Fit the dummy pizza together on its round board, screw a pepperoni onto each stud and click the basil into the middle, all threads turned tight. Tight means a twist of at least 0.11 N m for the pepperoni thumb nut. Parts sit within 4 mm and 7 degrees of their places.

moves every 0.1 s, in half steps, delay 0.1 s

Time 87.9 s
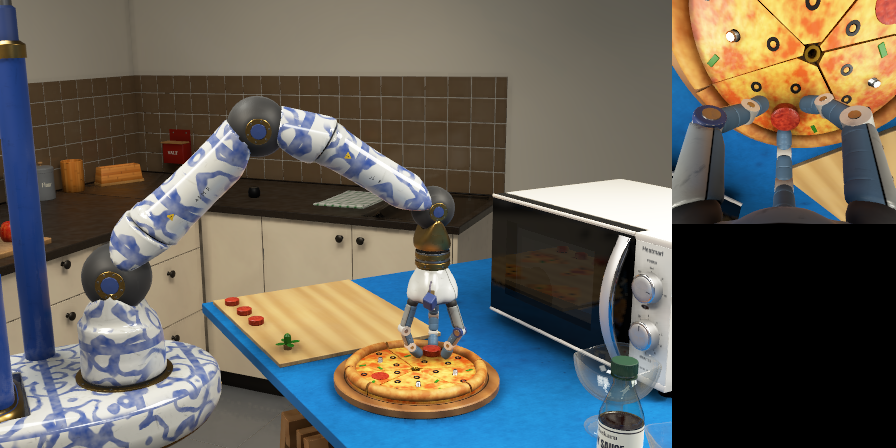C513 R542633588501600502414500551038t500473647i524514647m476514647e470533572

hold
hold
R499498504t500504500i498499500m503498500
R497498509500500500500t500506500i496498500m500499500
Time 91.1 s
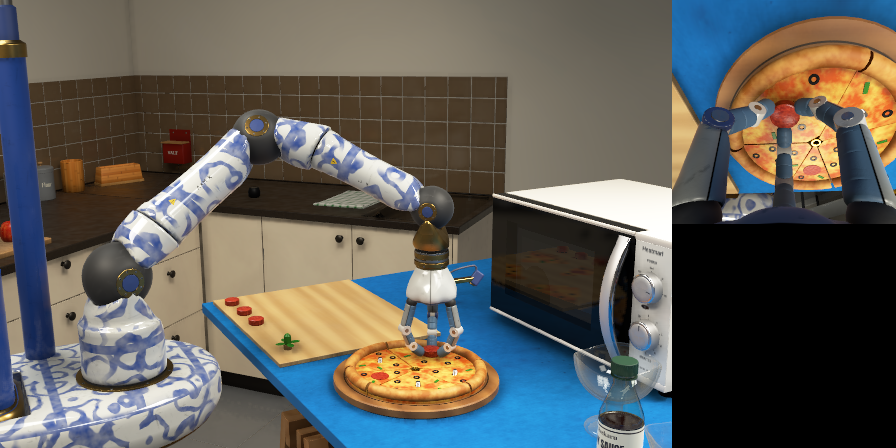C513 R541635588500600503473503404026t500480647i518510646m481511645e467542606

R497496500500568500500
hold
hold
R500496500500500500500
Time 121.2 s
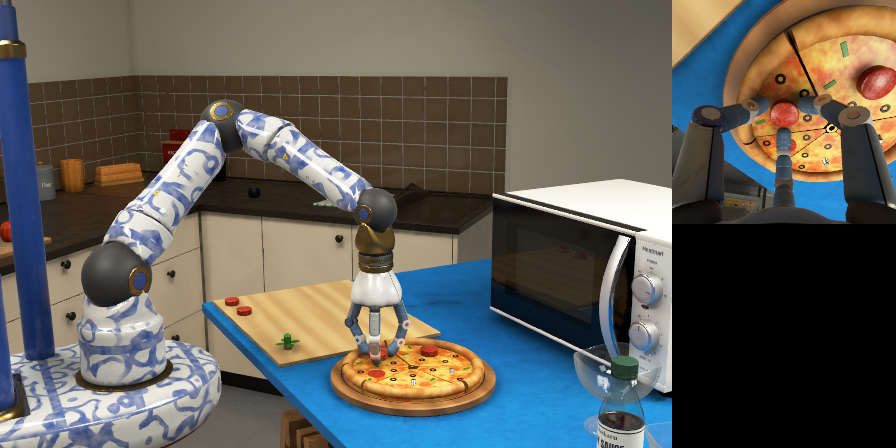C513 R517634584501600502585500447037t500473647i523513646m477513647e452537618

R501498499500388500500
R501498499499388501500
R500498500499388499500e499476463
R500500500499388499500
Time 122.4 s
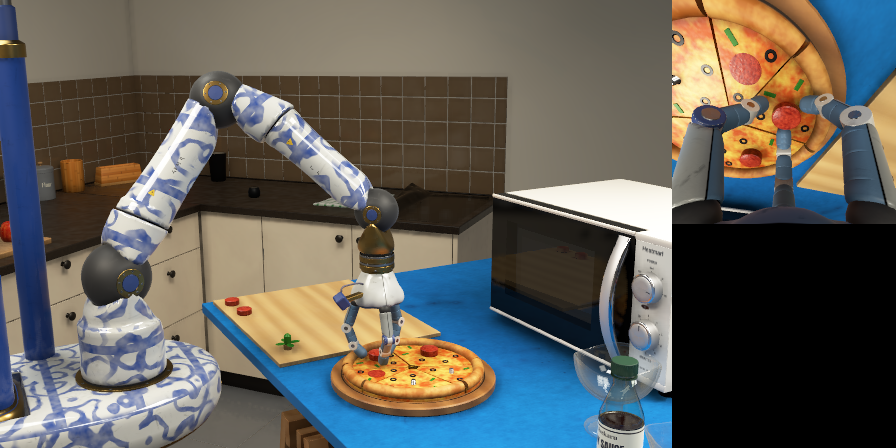C513 R517634584501600501454499589038t500473647i523514647m477513647e452523593

R501498499500394500500
R500500500500434500500
R500500500500476500500
R500500500500496500500
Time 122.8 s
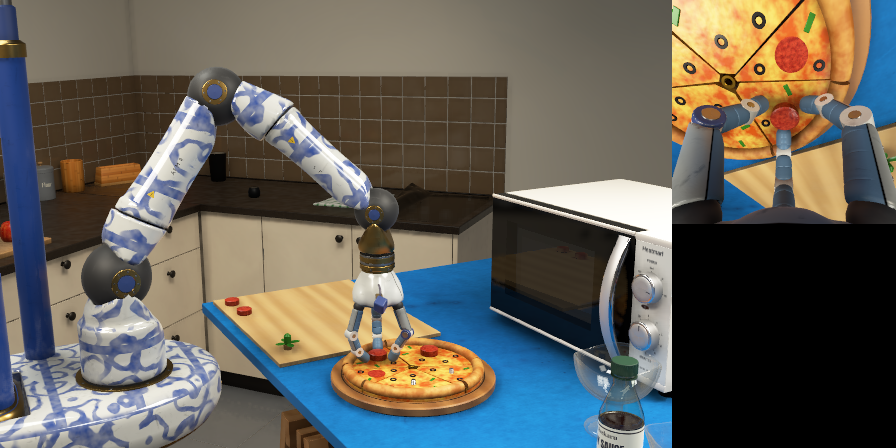C513 R517634584500600502412500547038t500473647i523514647m476513647e452522589

hold
R500500500t500503500i498499500m503499500
R499500504t500505500i496497500m505498500
R497500509t500505500m505497500
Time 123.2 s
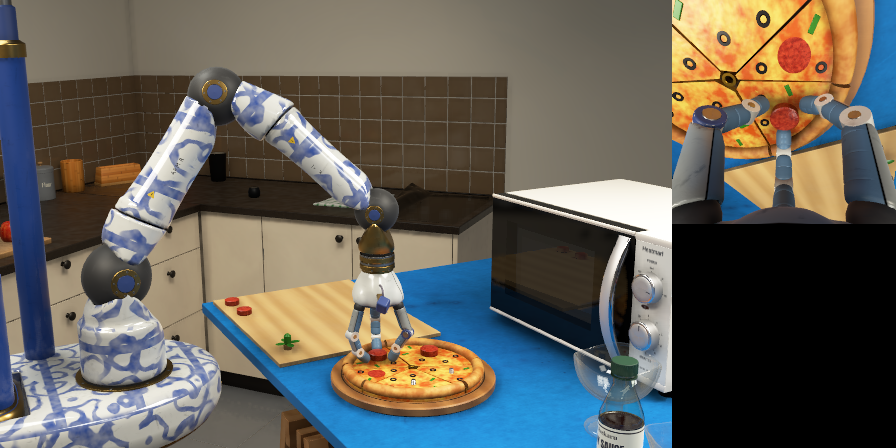C513 R517634584500600502411500546034t500476647i522513647m478512647e452522589

Rt500505500i496497500m500500499
Rt500503500i496498500m498501500
Rt500503499i497499499m504498499
R500500503500508500500t500506497i493496497m510495497
R500502503500546500500i493496496
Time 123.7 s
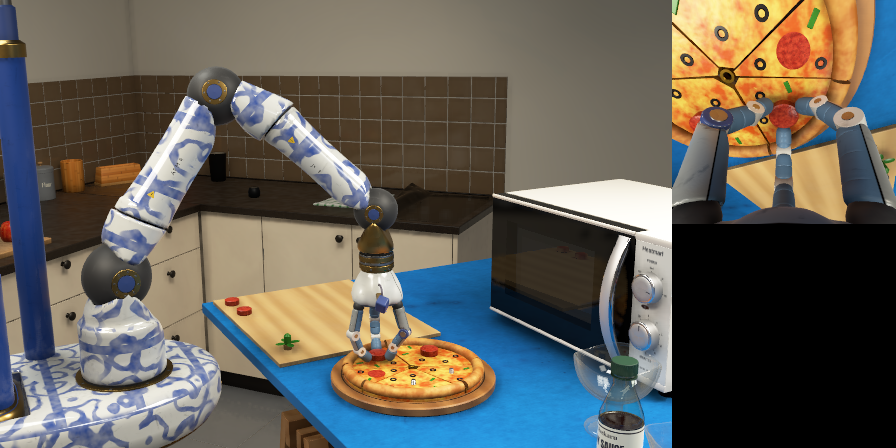C513 R517634585501600502412500547028t500478647i519511647m480511646e452522590

R499500501500588500500t500508497i491495496m508495497
R499500501500608500500t500509496i489495495m509494496e497510533
R500500500500612500500t500510495i488495494m510494495
R499500501501614501500t500511495i487494494m512493494
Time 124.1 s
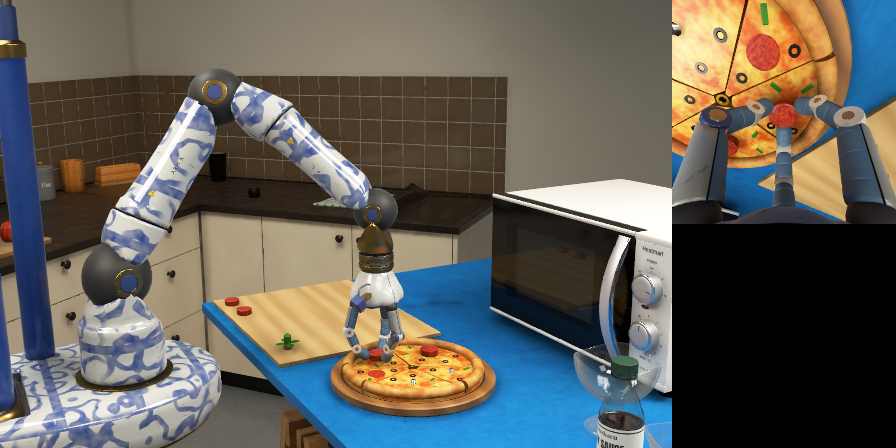C513 R517634585501600501456499590026t500479647i519510646m482510646e452524595

R499500501503614500500e498512534
R499498501500612500500
R499498501500612500500
R499500501501614501500m513493494e498518537
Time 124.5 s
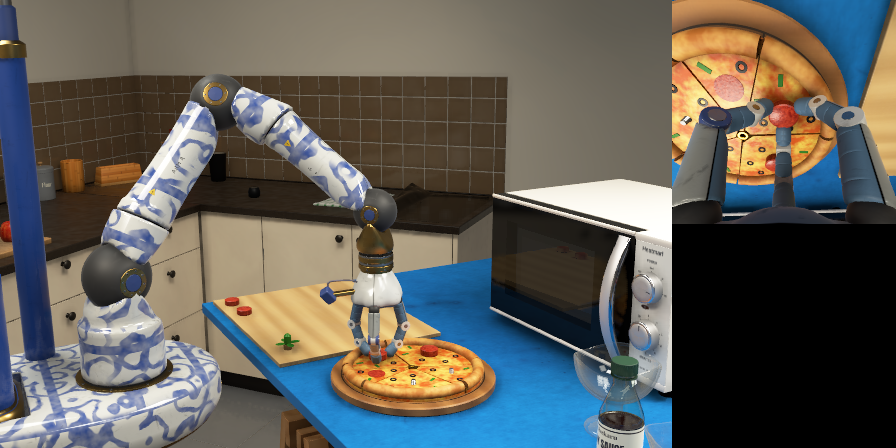C513 R517634585501600501528499596026t500479646i519510646m482510646e451526601

R500498500501614501500
R499498501501612501500
R499498501501612499500e498524540
R499498501501614499500
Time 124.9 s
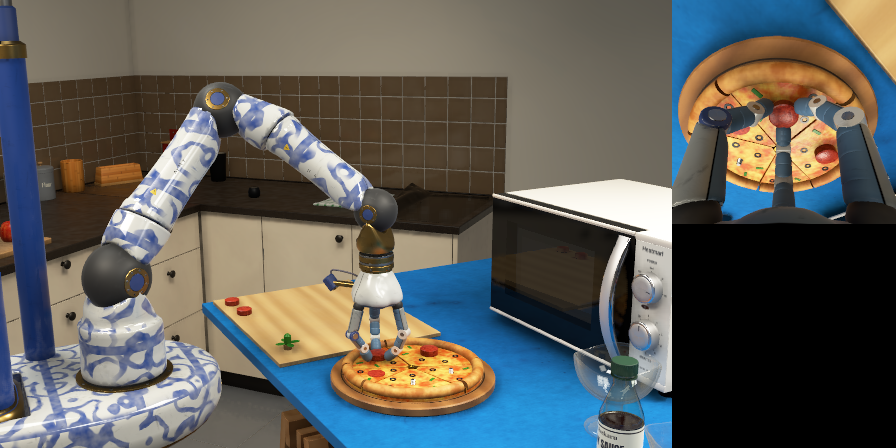C513 R517634585500600501590499544026t500479646i519510646m482510646e451530608

R499498501501614501500
R499498499501612501500i488492494e504530540
R500498500501612501500
R500498500500612500500
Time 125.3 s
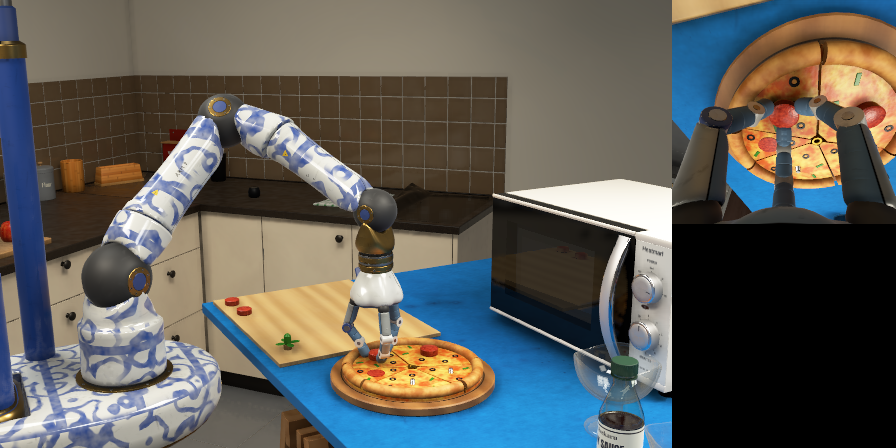C513 R517635585500600501589500454026t500479646i519510646m482510646e452537619

R500498500501612499500e501534534
R499498501503614500500
R499498501501614501500
R499498499501614501500i486493493m512491493e502538530
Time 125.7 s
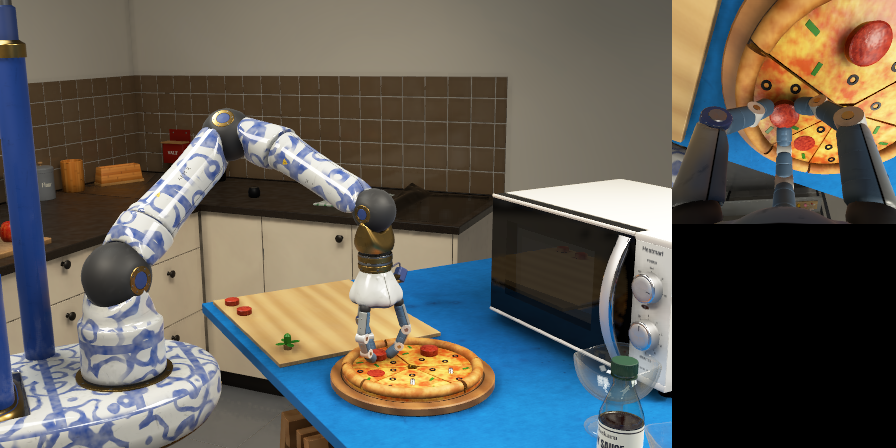C513 R517635585501600502525501403026t500480646i519510646m482511646e452545626

R499498499500612500500
R500498500500612500500
R500498500503606500500e505532521
R497498500501568499500
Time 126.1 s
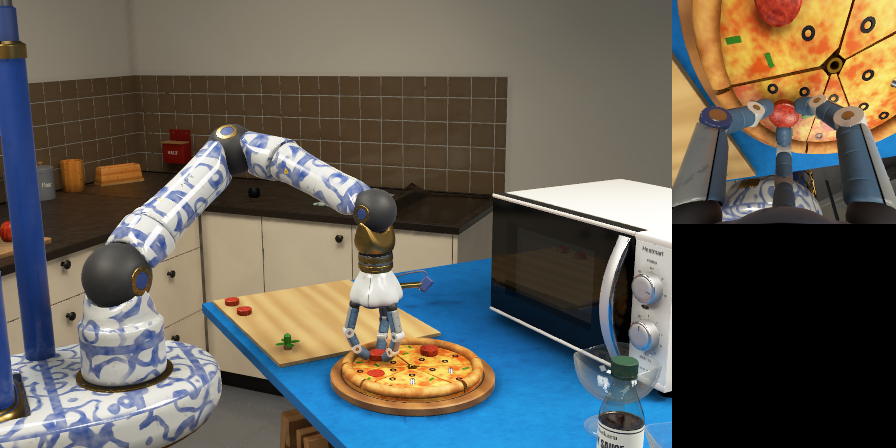C513 R517635585500600501446501416026t500479646i519510646m482510646e453552631

R497498500500526500500
hold
hold
Rt500508497i489495495m509494496
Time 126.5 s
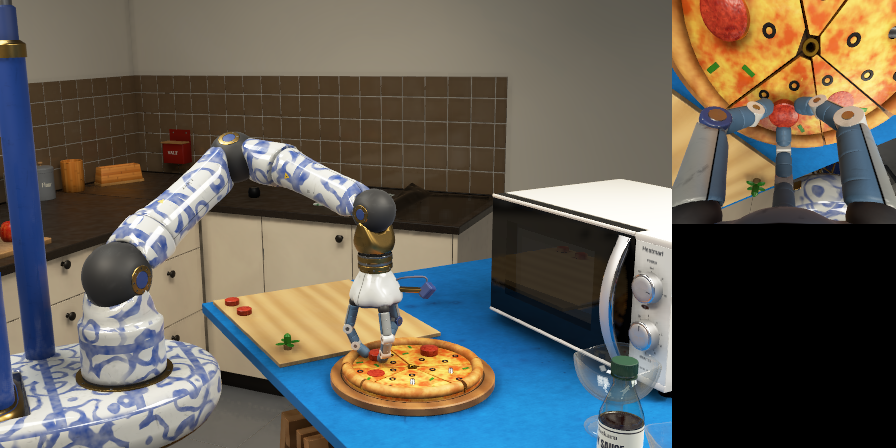C513 R517635584501600501430501429026t500479646i519509646m482510646e453554632

R500496500t500503499i496498499m503498499
Rt500499500i501500500m499500500
R500496500500492500500t500499500i501501500m499501500
R500498500500454500500t500498499i501501499m499501499
R500500500500412500500t500498499i502501499m498501499e497472483
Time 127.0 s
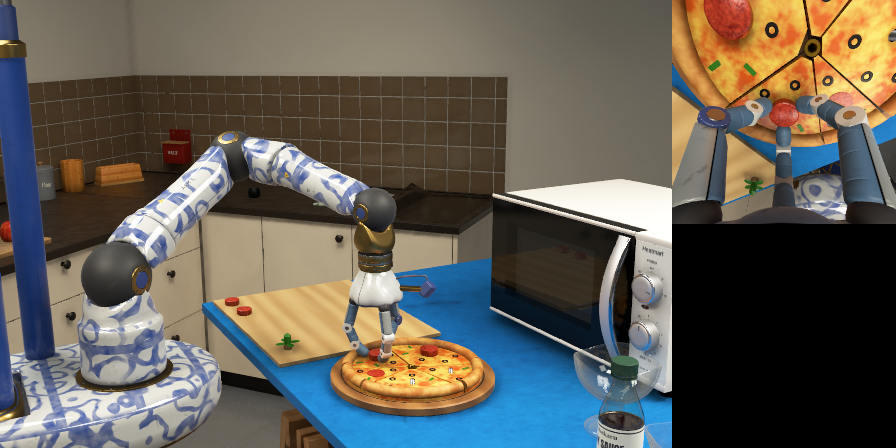C513 R517635585501600502440502420030t500477646i521511647m480511646e453552631

R499500499499390499500t500497500i503501500m497502500
R501500499499386499500i502501500m498501500e495466476
R500498500499386499500m498501500
R500498500499388499500t500499500i500501500e495466473
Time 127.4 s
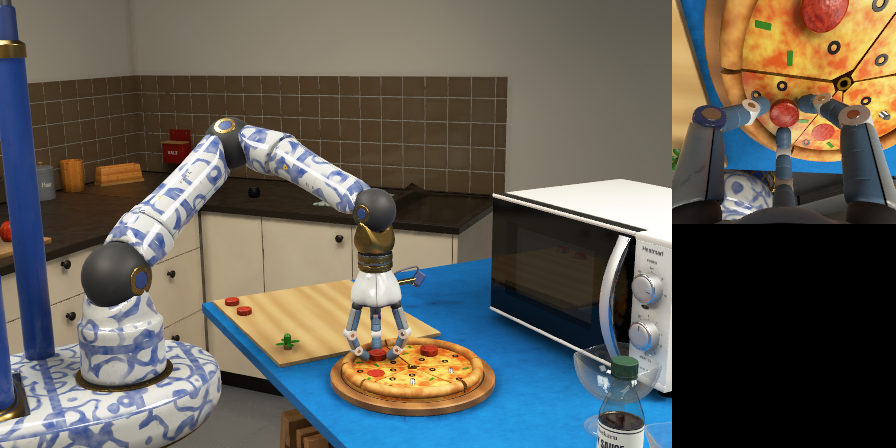C513 R517635585501600502508501400035t500474646i523512646m478512646e452546627

R500498500497388500500t500499500i500501500m499501500
R500500500497386500500i500501500m499501501
R501500499500386500500e499468466
R500500500500388500500
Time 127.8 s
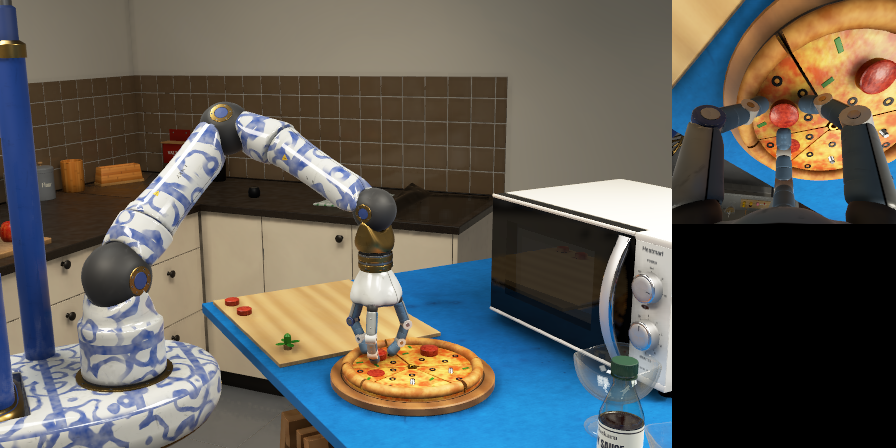C513 R517635585501600501579500439037t500473646i523513646m477513646e451539620

R500500500499388499500
R500498500499388499500e499472463
R500498500499388501500
R500500500499386501500
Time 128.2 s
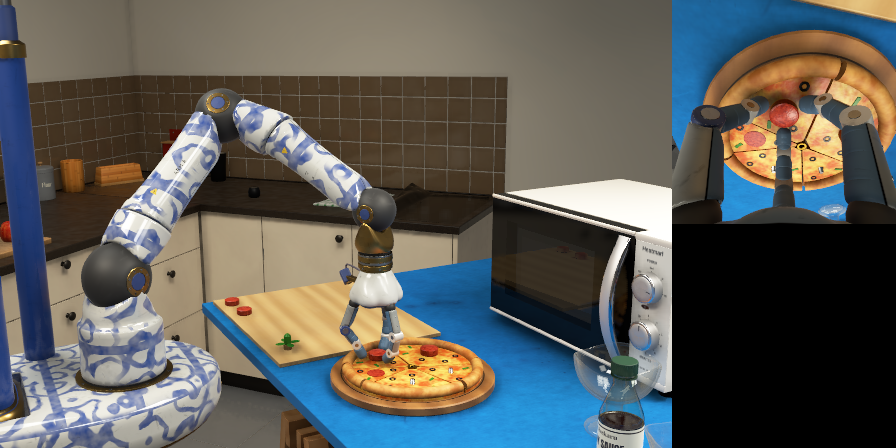C513 R517634585501600502599499517038t500473646i523513646m476513647e451532613

R500500500499386499500e499478463
R500498500499388499500
R499498501500388500500
R500500500500388500500
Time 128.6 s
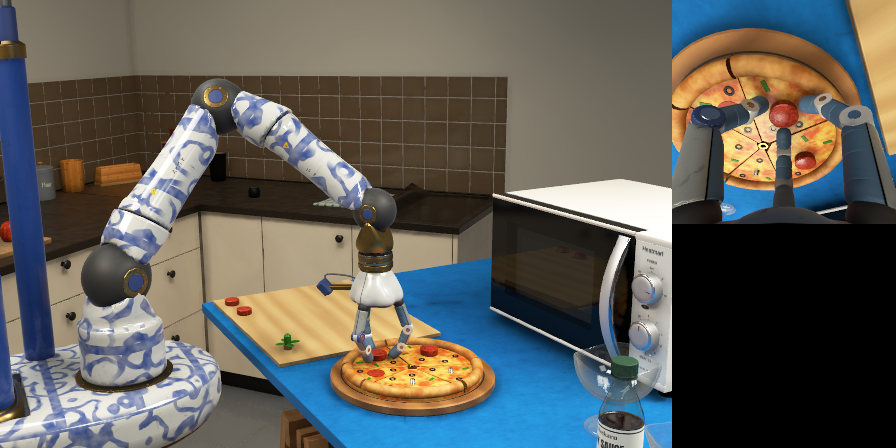C513 R517634586501600501554498584038t500473646i523513646m476513647e451528605

R501500499499386499500e501486470
R500500500499386499500
R499500501499388501500
R500498500499388501500
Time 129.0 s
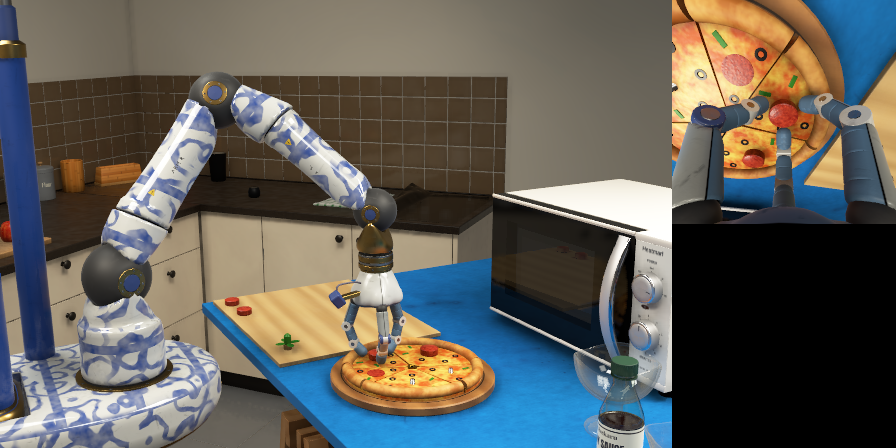C513 R517634586500600501464499593038t500473646i523513646m476513647e452524595

R501498501499388499500e501492473
R500500500499394499500
R500500500500432500500
hold
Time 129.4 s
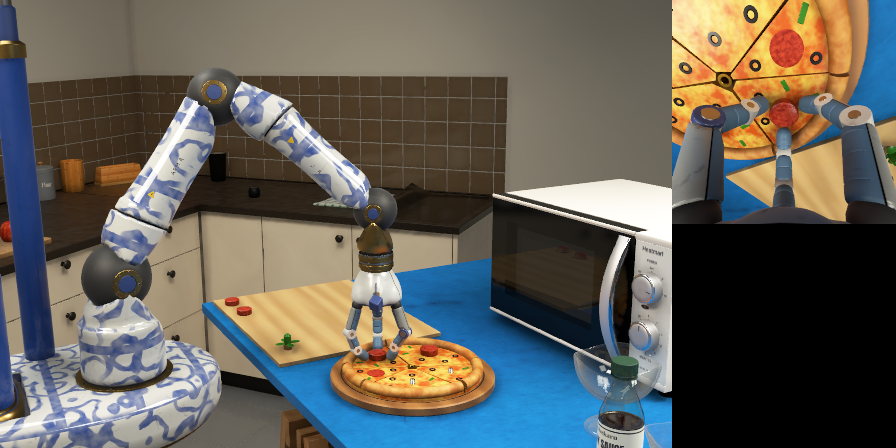C513 R517634586501600501412500547038t500473646i523513646m476513647e452522590

hold
hold
R497500500t500504500i496498500m505497500
hold
R499500501t500504500m505497500
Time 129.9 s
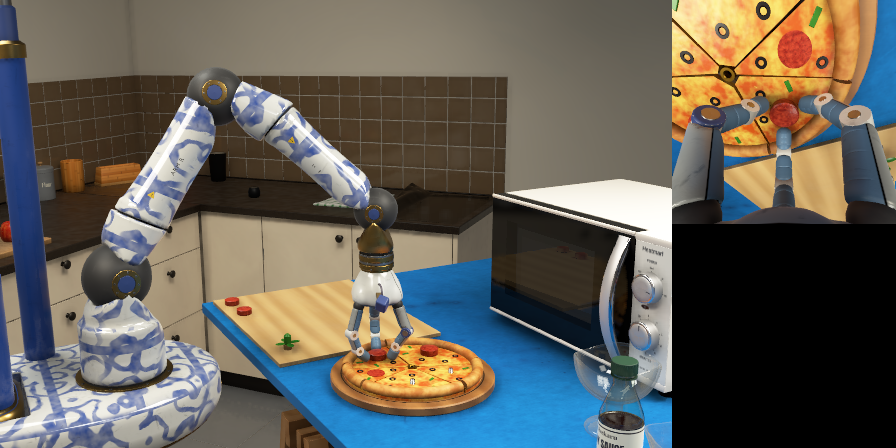C513 R517634586501600501411500547036t500474646i523513646m477513647e452522590

Rt500499500i496498500m505497500
Rt500499500i500501500m505497500
R500500500500508500500t500502499i499500499m502499499
R500500500500546500500t500506498i494497497m507497496
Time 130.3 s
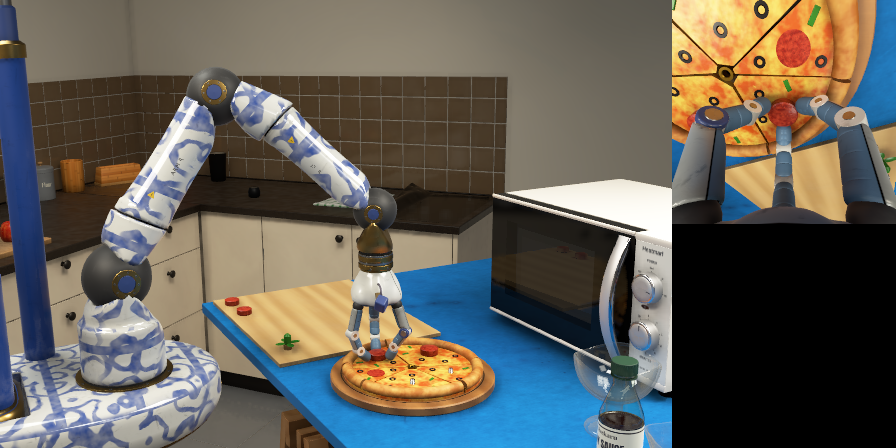C513 R517634586501600501412500547029t500475647i520511647m482510647e452522590

R500500500500588500500t500509497i490494496m510494495e498506526
R499500499500608500500t500507498i492495497m508494496
R499500499500612500500t500508497i492495496m509494495e498510534
R499500499503612500500t500509497i491495496m511493495
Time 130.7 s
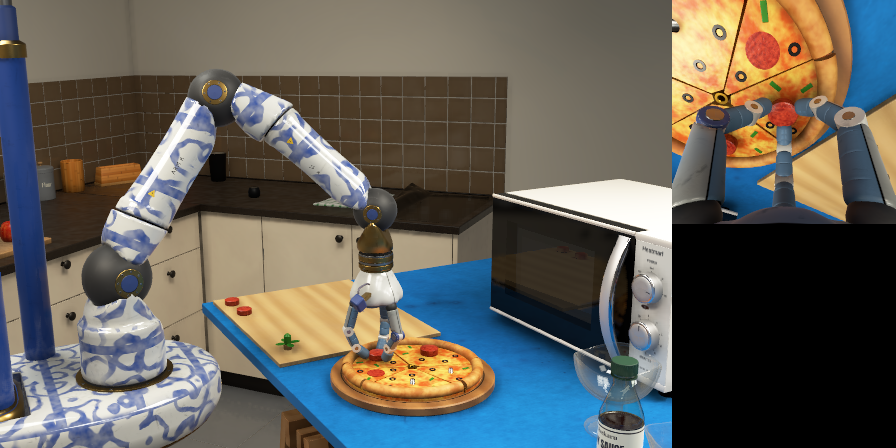C513 R517634586501600501448499585026t500477646i518511646m483510646e451523594

R499500499501614501500t500510496i490494495m512493493
R497500500501614501500t500511496i488493495m514492493e497516538
R497500500500614500500
R496498502500612500500
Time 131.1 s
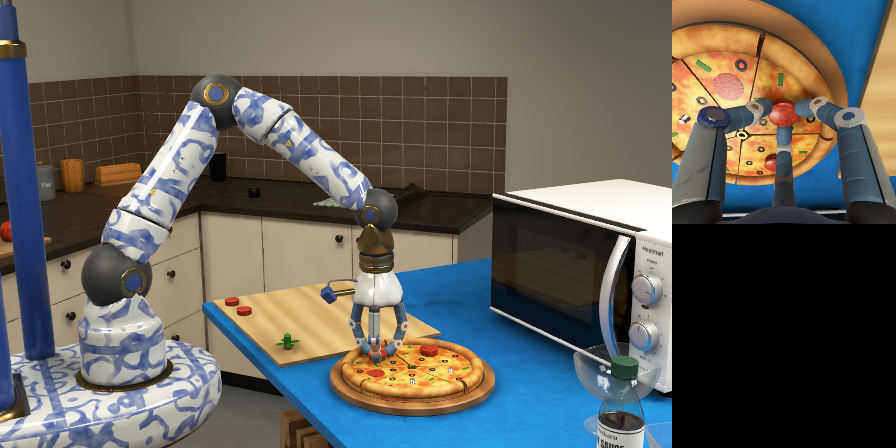C513 R517634586501600501528498596026t500478646i518511646m483510646e451526601

R496498502501612501500e500520538
R496500502503612500500
R499500501503614500500
R499498501501614501500e500528541
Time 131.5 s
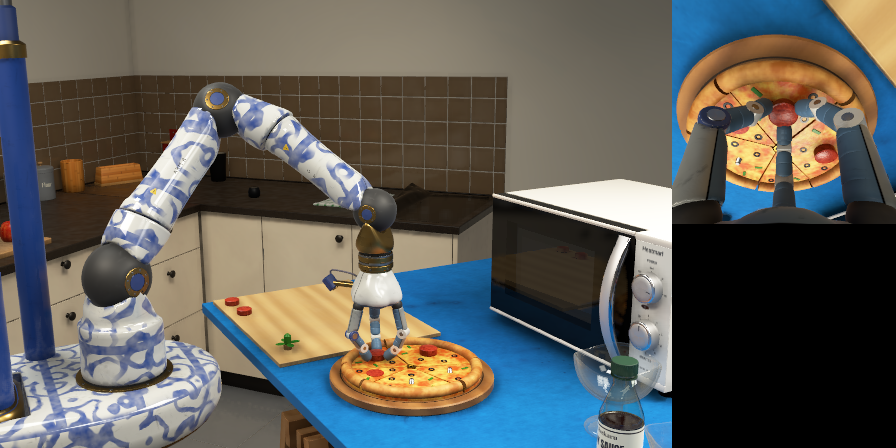C513 R517635585501600501594498535026t500478646i517511646m483510647e451531611

R497498503501612501500
R499500504501612501500
R499498501501614501500e501534540
R500498500500614500500
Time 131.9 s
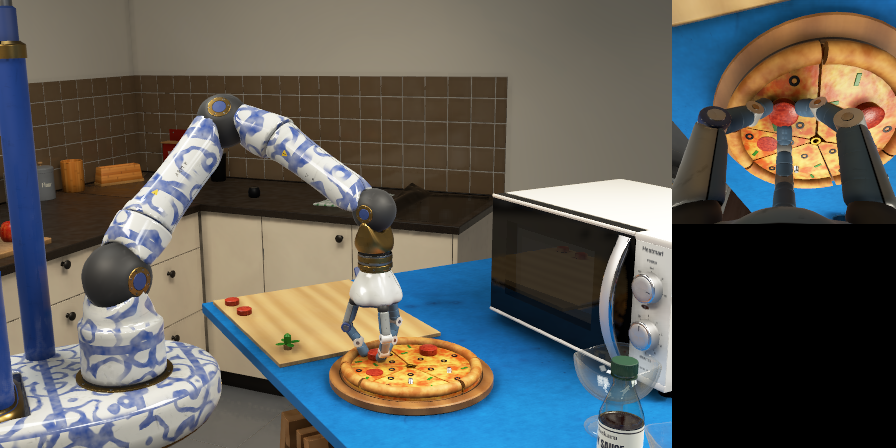C513 R517635585500600502589501454026t500478646i518511646m484510647e451538619

R500500503500612500500
R500498503501612499500e502534532
R501498501503614500500
R500500500501614501500e505538530
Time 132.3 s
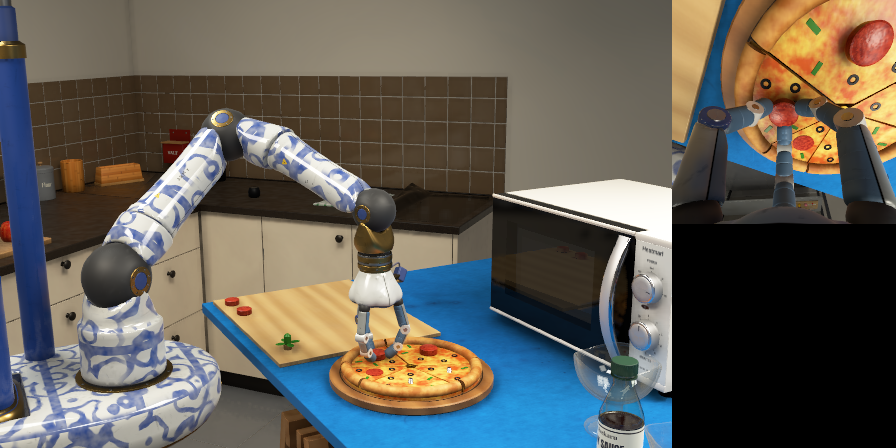C513 R517635585501600501525501403026t500478646i518511646m484510647e452545626

R500500500501612501500i488492494m512491493
R500498500500612500500e503538525
R500498500500606500500
R500500500500568500500
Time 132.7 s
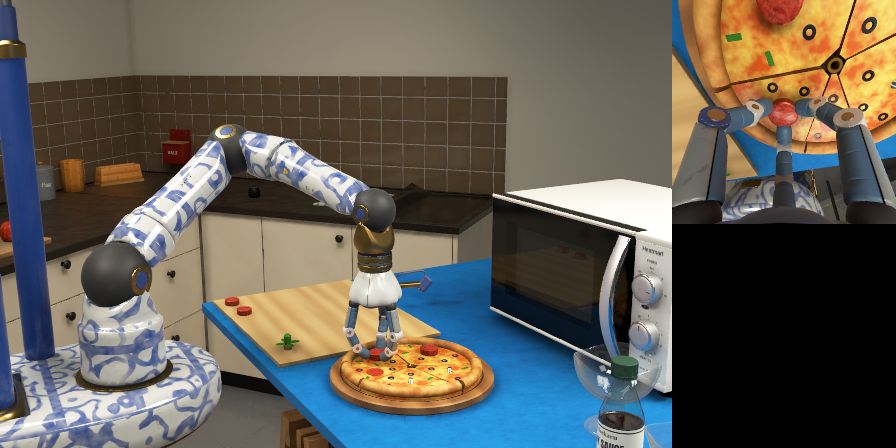C513 R517635585501600501446501416026t500478647i518511646m483510647e452553632

hold
Rt500509496i490494495m510493495
R500498497500500500500t500507497i492495496m508494496
Rt500506498i494496497m506495497
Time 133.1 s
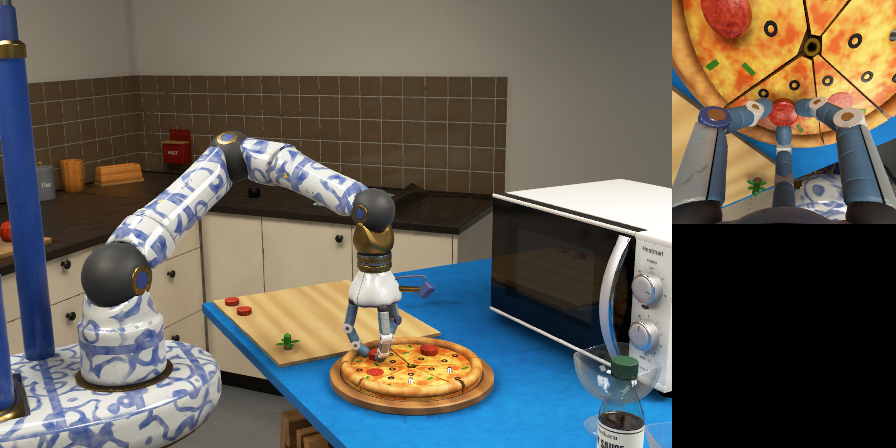C513 R517635585501600501430501428026t500478646i518511646m483510646e452553632

Rt500502499i498499499m502499499
R501496499t500501500i501500500m500501500
Rt500499500i501501500m500501500
R500498500500492500500t500499500i502501500m499501500
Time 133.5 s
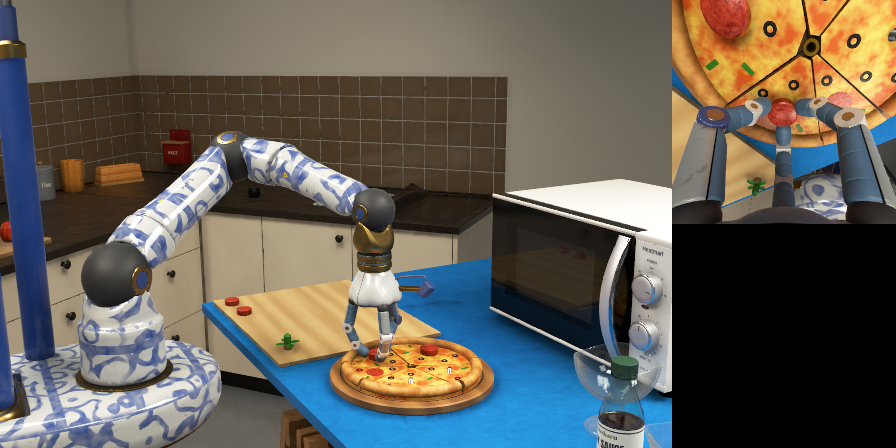C513 R517635585501600501430501428028t500476647i518512646m482510647e453553632

R500500500500454500500t500498499i502501500m499501499e497488494
R499500501500412500500t500497499i503502500m498502499
R499500501499392499500t500498500e495470482
R500500503499388499500i502501500m497502500
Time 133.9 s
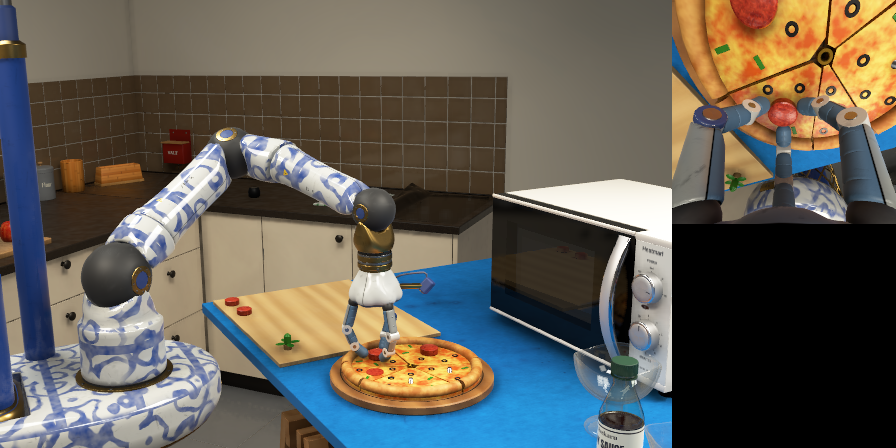C513 R517635585501600502457502410033t500474646i521513646m480511646e452550630

R500500503497386500500
R500498500499386501500i501500500e496464472
R500498497500386500500
R500500500500388500500e496466469
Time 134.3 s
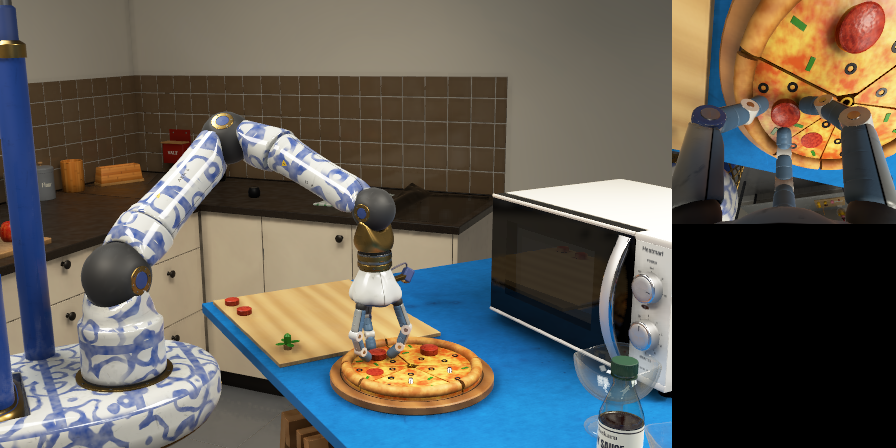C513 R517635586500600501547501412037t500473647i523514646m477513646e451541623

R500500500499388499500
R500498500499386499500e498470468
R500498500499386499500
R500500500497388500500
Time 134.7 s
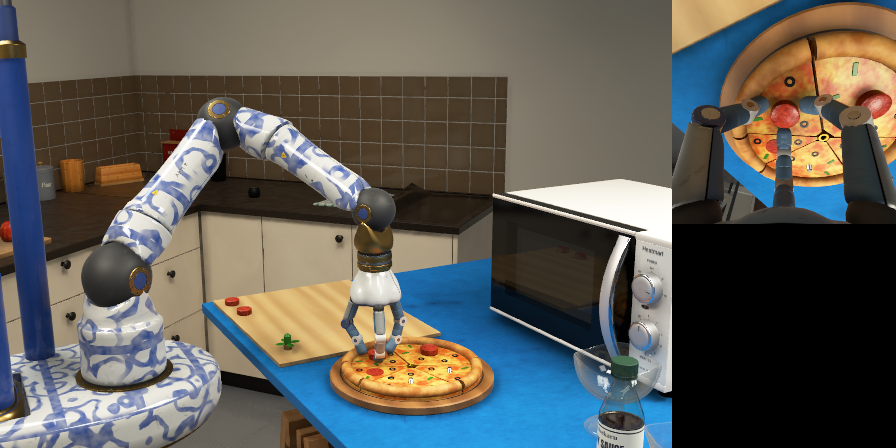C513 R517634586501600501597499476037t500473647i523514646m477513646e450534616

R500500500499388501500e500474462
R500498500500388500500
R500498500500388500500e501478465
R500500500499388499500
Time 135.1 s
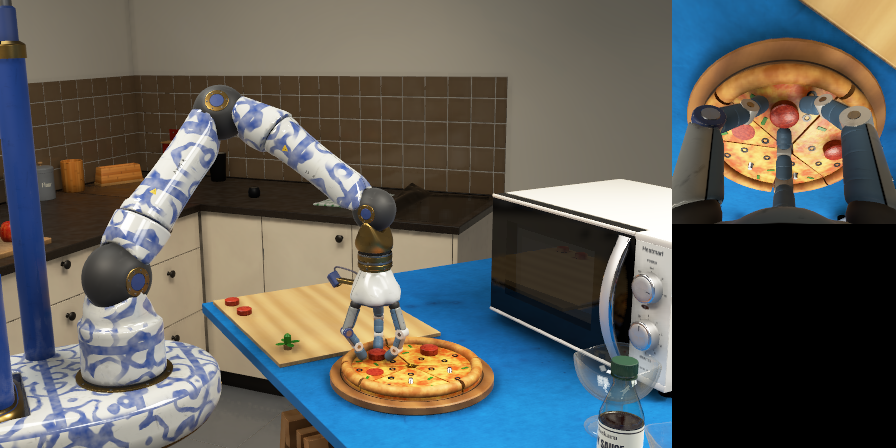C513 R517634587501600502583498555037t500473647i523514646m477513646e450529607

R500500500497386500500
R500500500499386499500e502484466
R500498500500388500500
R499500501499388501500
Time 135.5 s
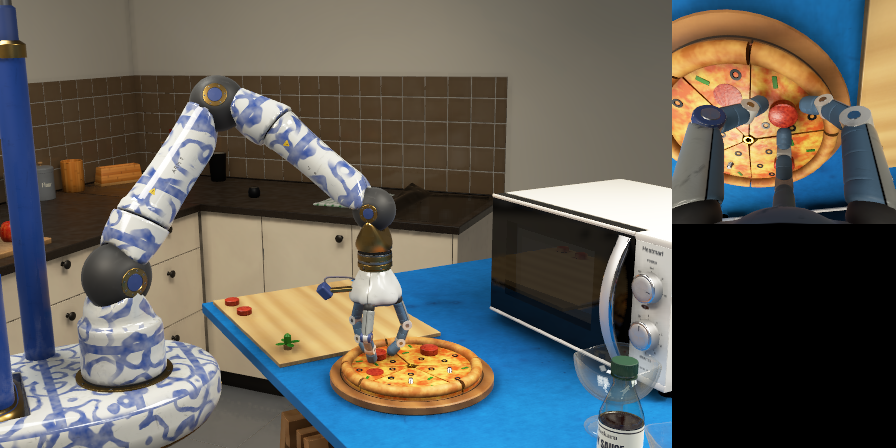C513 R517634587501600501525498597037t500473647i523514646m477513646e451526602

R500500500500386500500
R500500500499386499500i501500500e501490470
R500498500499388499500
R499498501500396500500
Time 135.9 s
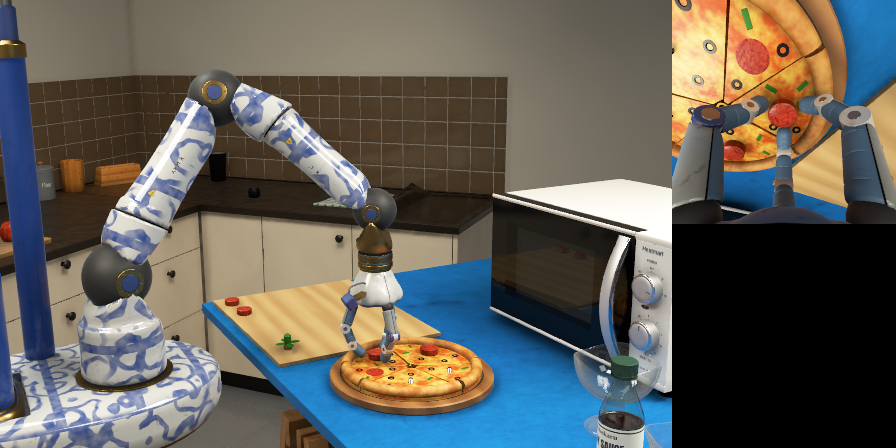C513 R517634587501600501436500577038t500473647i523514646m477513646e451523593

R500500500500434500500
R500500500500474500500
R500500500500496500500
hold
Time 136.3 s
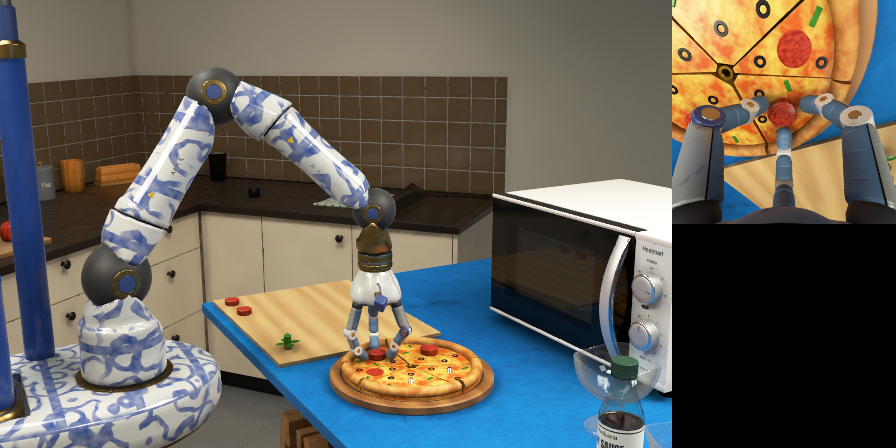C513 R517634587501600502411500546038t500473647i524514646m477513646e452522590

hold
hold
R501500501t500505500i496498500m504498500
hold
Rt500505500i496498500m504498500
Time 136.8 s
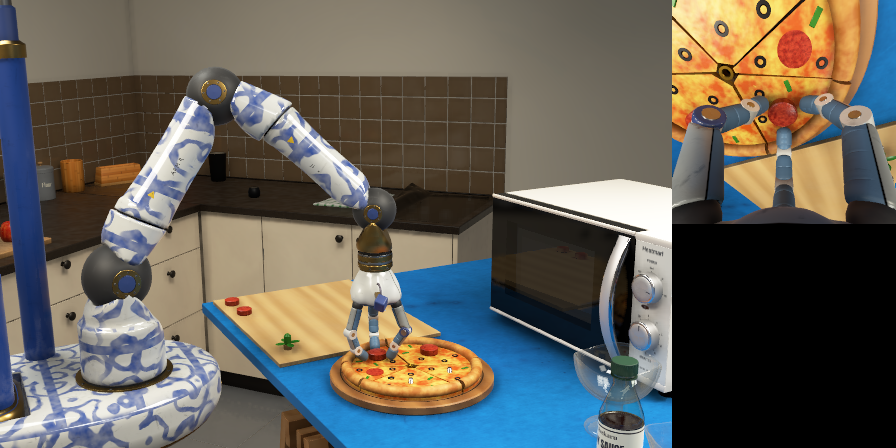C513 R517634587501600502411500546036t500474647i523513646m478513647e452522590

R500500500t500501500i496497500m504497500
Ri496497500m504497500
R500500500500508500500i501500500m504497500
R500502500500544500500t500505498i496498498m503498498e499504518
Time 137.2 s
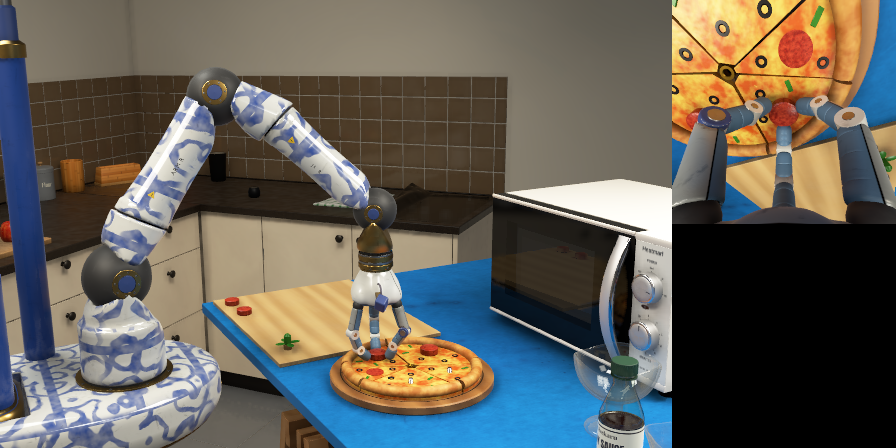C513 R517634587501600502412500547028t500476647i519511647m482510647e452522591

R500502500500582500500t500510496i490495495m508496495
R500500500500602500500t500512495i486492493m512493493
R499500499501608501500t500513495i486492493m513492493
R499500499501608501500e497512533
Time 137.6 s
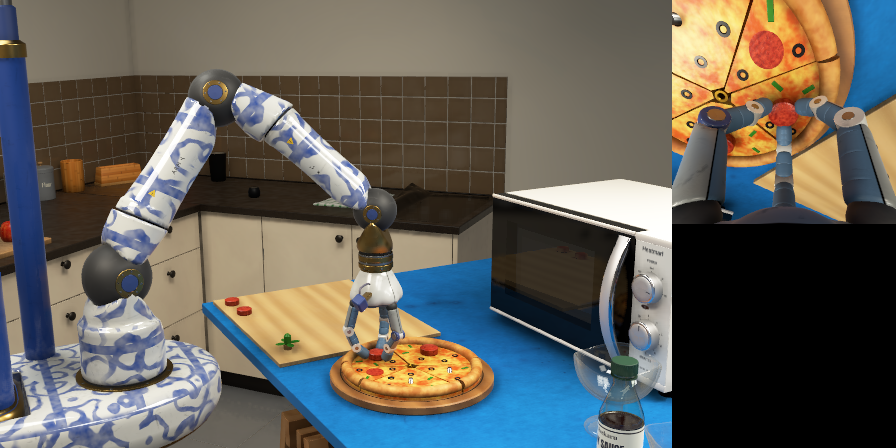C513 R517634587501600501453499588026t500478646i518511646m483510646e452524596

R499498499500606500500
R499498501500606500500i488491494
R497500500501608501500e498514537
R497498500501608501500
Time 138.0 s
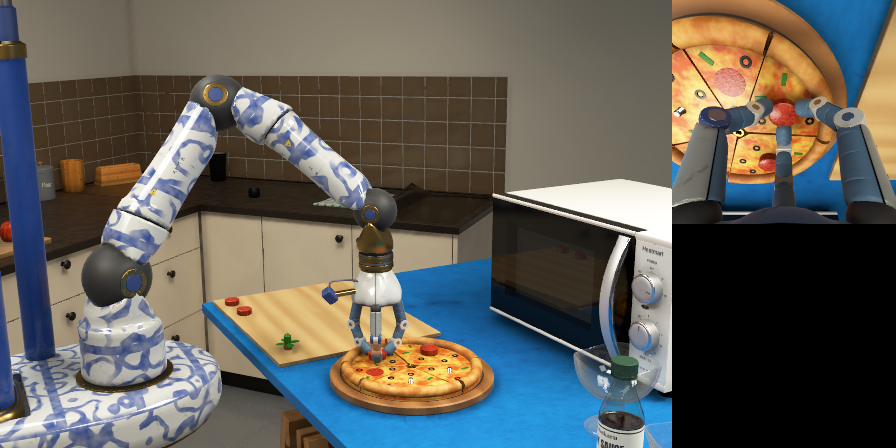C513 R517635587501600501520499598025t500478646i518511646m483510646e451526601

R499498501500606500500
R499498501501606499500e497520535
R497498503503606500500
R497498503501606501500
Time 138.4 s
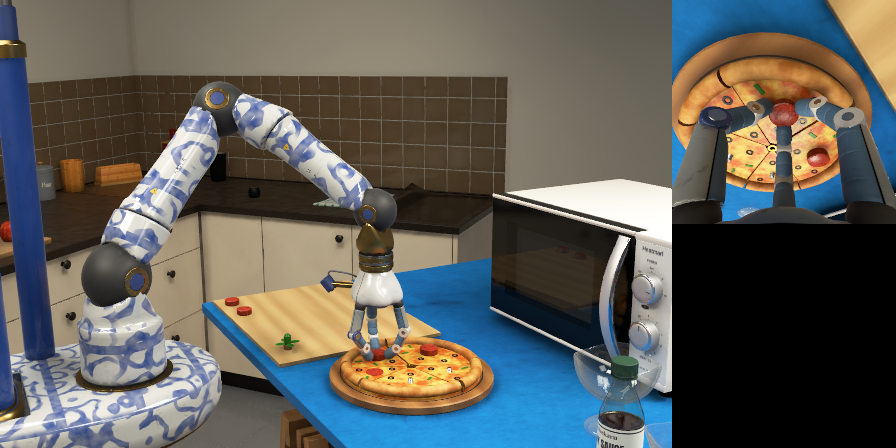C513 R517635586501600501589499546025t500479646i518511646m483510646e451531611

R499498501501608501500e500528538
R500498500500608500500
R500498500500606500500
R500498500501606499500e501528534
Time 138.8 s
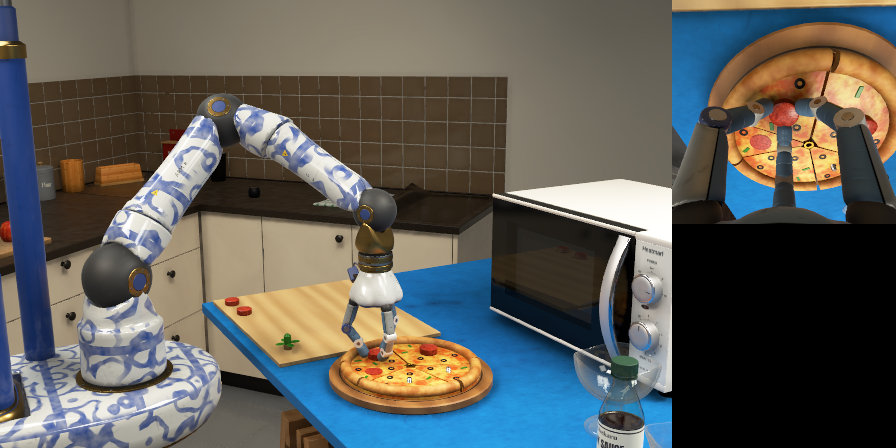C513 R517635586500600501595500469025t500479646i518511646m483510646e451537618

R501498501501606499500
R501498501501606501500
R500498500501608501500e504534531
R500498500500608500500
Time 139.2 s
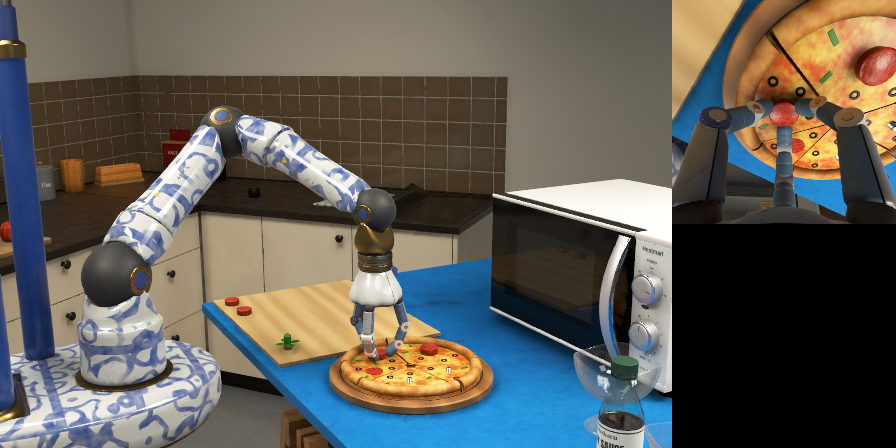C513 R517635587500600502546501411025t500479647i518511646m483510646e452543625

R500498500500604500500e501536528
R500498500501596499500
R500498500501586499500
R500498500501572501500
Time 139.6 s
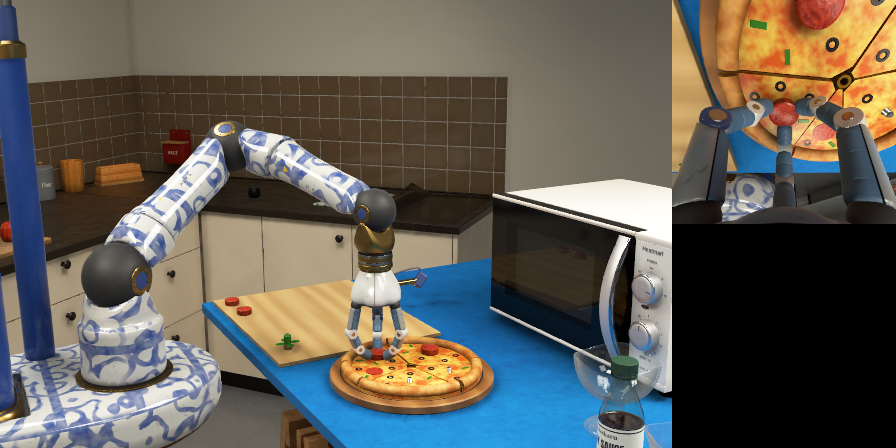C513 R517635587501600501481501402025t500479647i519511646m484510646e452549629

R499498499501560501500e505522513
R499498499500550500500t500511495i485492493m510491494
R499498499500540500500
R500498497500524500500i484494493m508490495
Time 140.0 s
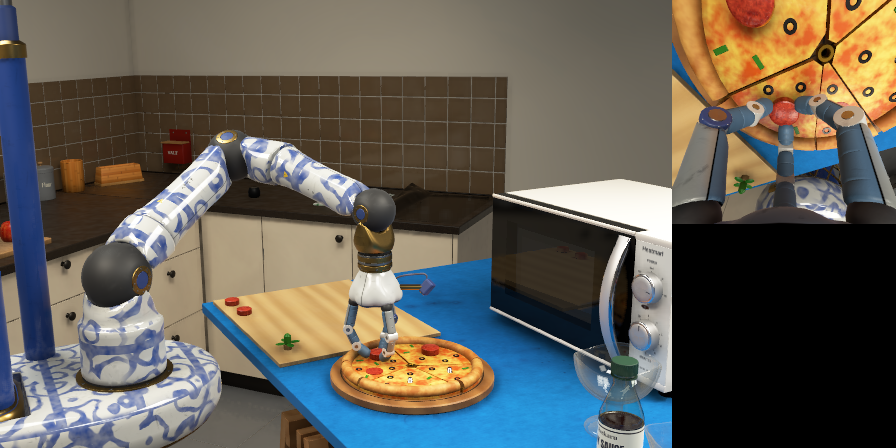C513 R517635587501600501437502423026t500478647i521509647m486511646e452554632

Rt500512495i483496493m507489495
hold
Ri482497492m506487495
R500498500
